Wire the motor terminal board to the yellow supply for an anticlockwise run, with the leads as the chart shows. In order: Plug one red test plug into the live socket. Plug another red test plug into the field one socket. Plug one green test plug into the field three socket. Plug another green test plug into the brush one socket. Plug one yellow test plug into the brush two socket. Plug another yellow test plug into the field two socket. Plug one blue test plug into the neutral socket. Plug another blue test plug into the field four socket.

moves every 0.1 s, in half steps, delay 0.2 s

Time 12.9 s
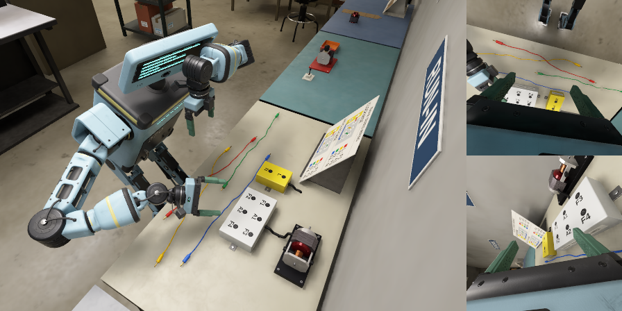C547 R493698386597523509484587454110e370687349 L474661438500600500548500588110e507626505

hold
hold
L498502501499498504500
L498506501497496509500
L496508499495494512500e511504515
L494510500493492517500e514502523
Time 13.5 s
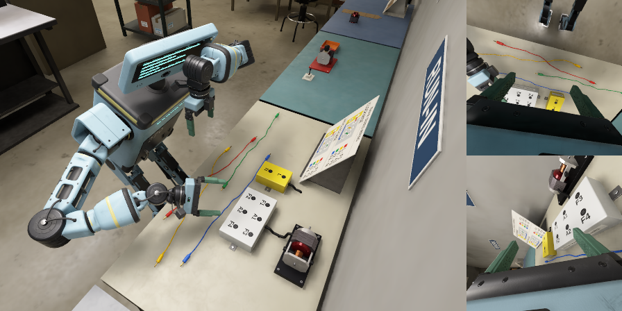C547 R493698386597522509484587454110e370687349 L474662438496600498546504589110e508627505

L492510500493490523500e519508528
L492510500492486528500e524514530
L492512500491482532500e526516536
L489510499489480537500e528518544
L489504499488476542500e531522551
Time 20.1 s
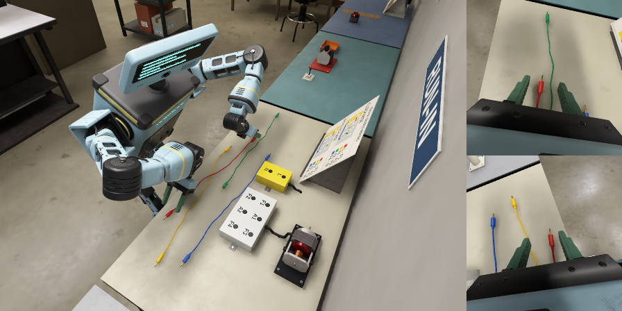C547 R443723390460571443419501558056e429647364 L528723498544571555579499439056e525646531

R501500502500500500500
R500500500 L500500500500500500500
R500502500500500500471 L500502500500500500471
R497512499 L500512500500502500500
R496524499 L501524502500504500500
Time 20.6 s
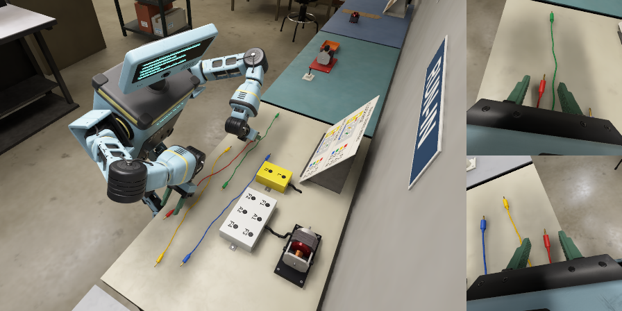C547 R442725390458571443420500560056e430648364 L528724498542571556580500440055e525647531

R496526499 L501528502500504500500
R499522498 L500522500
R500516500 L500516500
R500510500 L500510500
L500506500
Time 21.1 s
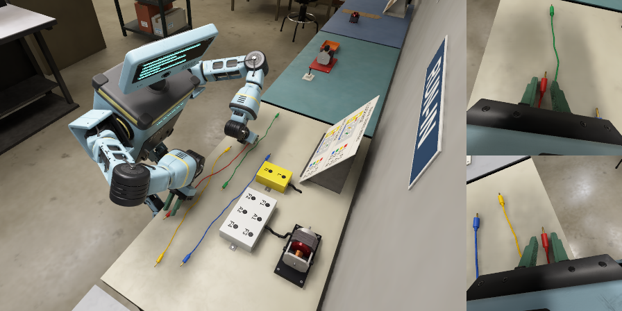C547 R441730390457571443420500560027e432652364 L528730498544571556578500438027e526651529

hold
hold
R500500500500498500473 L500500500500500500473
hold
hold
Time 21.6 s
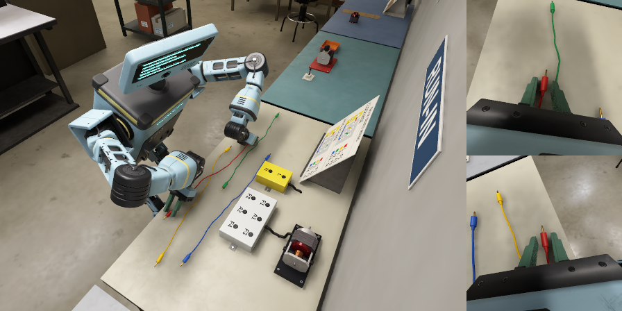C547 R441731390458571443420500560021e432652364 L528731498544571555578500438023e526651529

hold
hold
hold
R504472501 L501470497
R508442500502502499500 L505440494498500501500
R521418493506504494500 L511418488490496501500e489452531
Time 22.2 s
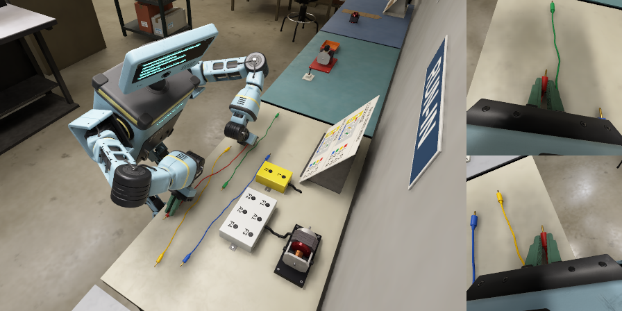C547 R441729390458571443420500560011e431651364 L528729498544571556578500438011e526650530

R536410487508504487500 L520410483484492503500e486448542
R554412477511506482500 L536414476478490505500e487458544
R568424468514508479500 L548426472477488505500e490472541
R580436462514508479500 L557438467475488506500e492482528
R589448457512508479500 L561448462475488506500
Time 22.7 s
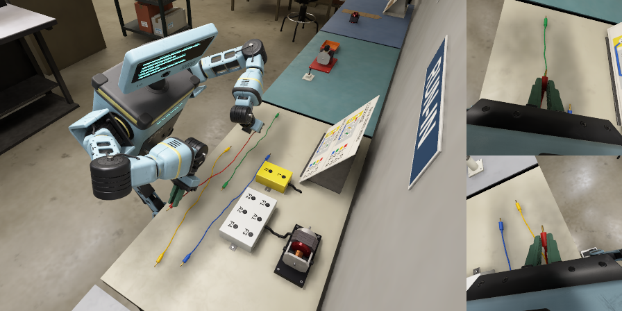C547 R451708386464579451423504563011e419639361 L534708494538579548582494443011e523639540

R594460454512506479500e502490506 L565460461476488503500
R596468453510506480500 L569470459478490503500
R600476452510506480500 L570476457478490503500
R601484454511506482500 L570482457478488505500
R603488453511506482500e541512517 L572488454478488505500e504512467
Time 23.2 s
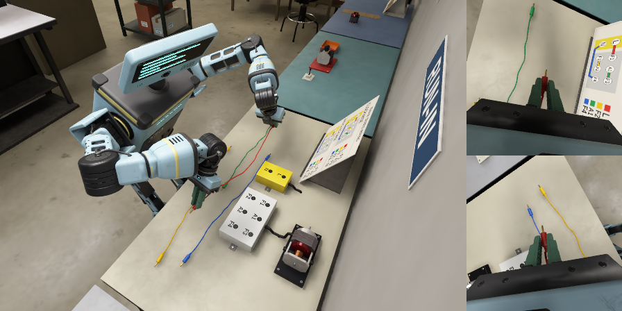C547 R476696374476590464429509570011e420638362 L552696484529590533589487455011e523639540

R605492454512506479500e546512521 L571492453478488505500e502512460
R608496458512506477500e552518526 L569496447477486505500e501518451
R609498466513508475500e558524530 L564500442475484506500
R605500480514508472500e556526531 L552502440471482507500
R597504495516508472500e547528529 L538504436468482506500
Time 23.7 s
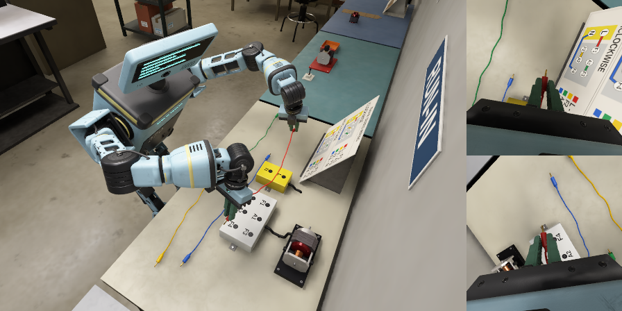C547 R504693362491597478436512576011e434642369 L571693471521596516594485471011e524643528

R582506514518510469500e531522518 L518506436466484504500
R565508532520512469500 L497506438466486504500
R547510548520512471500 L481508441464488505500
R536512556522510470500 L469510443464486505500
R529512560522510470500 L464512446464484505500
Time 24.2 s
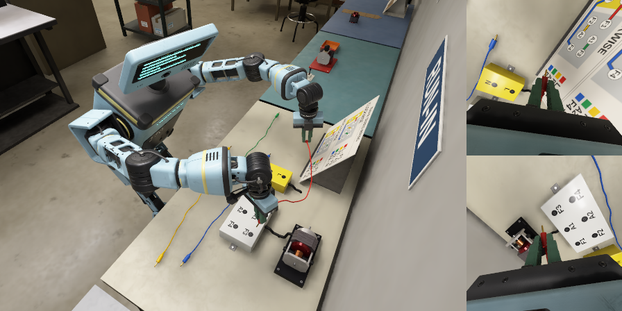C547 R526695365516599494448513584011e440648372 L577695454515598489598484490011e525649523

R526514561520510471500 L461512449464486505500
R521516560520510471500e473514473 L460514452464486505500e509516541
R517516555520510471500 L462516458463486503500e509516541
R512514553521510473500 L463512461463486503500e508518539
R507512550521510473500 L463512468464486505500e507522542
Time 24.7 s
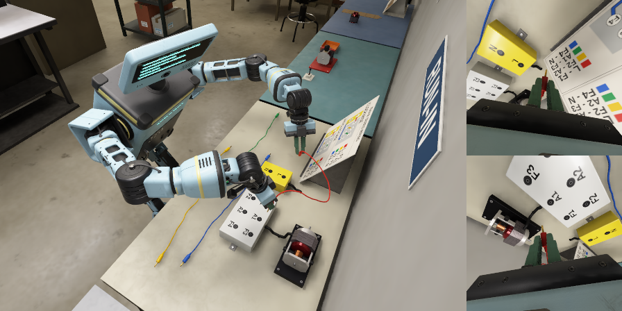C547 R533698381543590509460510591011e433653364 L568698440515590459599487509011e527654534

R503512543520510471500 L464514473464486507500e506524540
R499518538521510473500 L466516479466486506500e506524538
R498528532516506478500 L472526486475490506500e505520528
R497538524510504486500 L476538491482494503500
R498538515 L488536495490496503500
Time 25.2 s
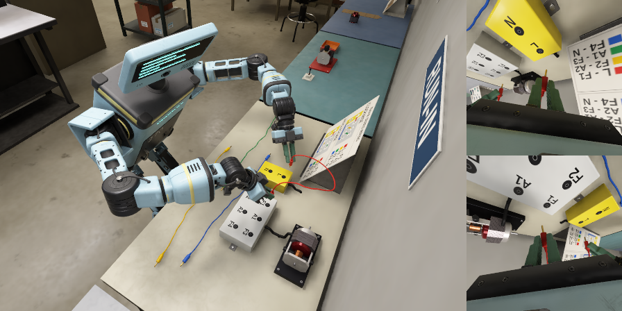C547 R535702393565573518471502596011e425659358 L558702432519573434597497525011e529659543

R498530507501500497500 L496532499
R498520501 L498520501500500500500
hold
R500500500
hold
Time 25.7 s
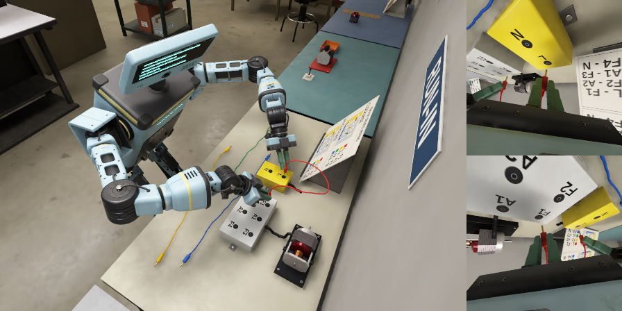C547 R534710396569569520472500596011e425662357 L555710431520569430596500527011e529663544

hold
hold
hold
hold
hold
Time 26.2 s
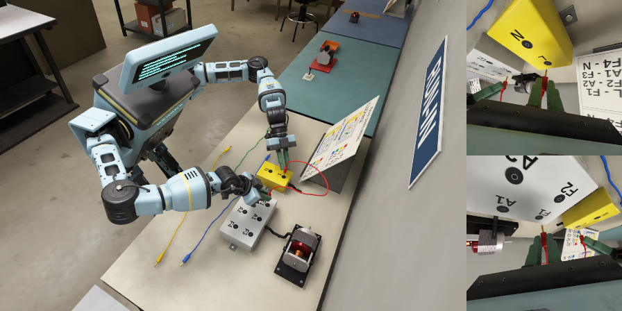C547 R534710396569570520472500596011e425662357 L555710431520569430596500527011e529663544

hold
R499512496 L500510500
R498524494 L501518502
R498524494 L501518502
R499516498 L500512500
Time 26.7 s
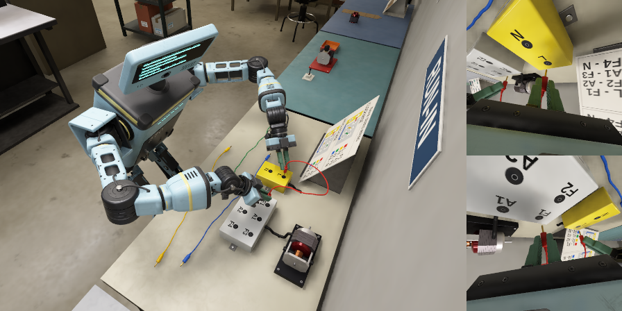C547 R534713395569570520472500596011e425664357 L555712431520569430596500527011e529664544

R500512500 L500514500
R500514500 L500516500
R500516500501500502500 L500516500
R500518500501500504500 L500518500502500499500
R500524500500500506500 L502522499504500501500
